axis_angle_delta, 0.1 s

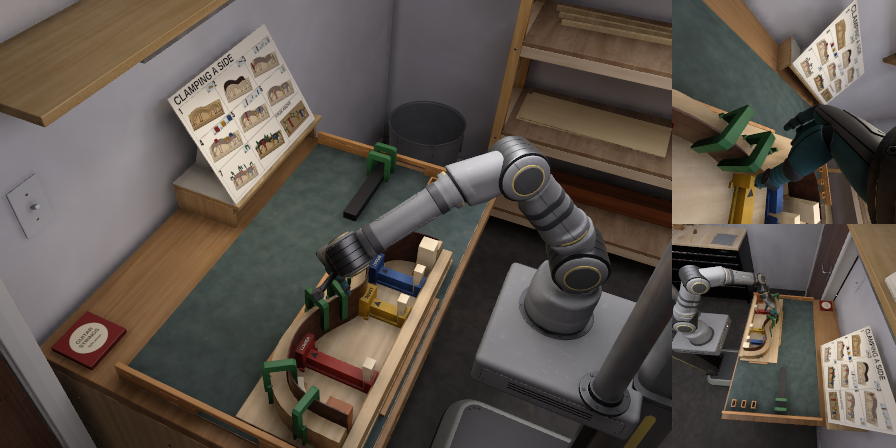R 481 171 166, -15 -22 -96, 83 -56 0, 50, tips 12 -3 104, 13 81 105, 5 37 63. Base. Camera 125 910 1105, 31 -65 -69, -90 -44 1

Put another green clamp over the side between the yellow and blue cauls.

position: 0.0 0.0 1.0; rotation: -0.75 0.65 0.15 0.1; thumb: 0.0 0.0 0.0; index: 0.0 0.0 0.0; middle: 0.0 0.1 0.0
base: 0.0 0.0 0.0
